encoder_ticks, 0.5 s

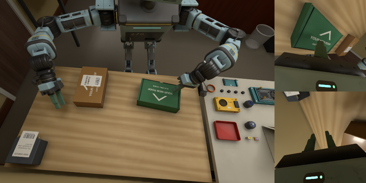R joints 115 76 -72 92 -89 54 -75, 632 -468 144, 68 23 -70, -73 9 -68, 34. L joints 133 40 -90 90 -63 73 -125, 570 123 139, -1 -50 -86, 13 -86 50, 0. Torso joints 293. Base. Camera 930 -143 805, -47 8 -88, 7 100 5
3360,2913,1228,3095,1035,2659,1193,34,3556,2503,1023,3070,1328,2875,627,0,293,0,0,2048

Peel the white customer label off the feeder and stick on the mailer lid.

3363,2849,1226,2868,898,2631,1132,34,3568,2450,1020,2930,1318,2994,335,0,294,0,0,2048
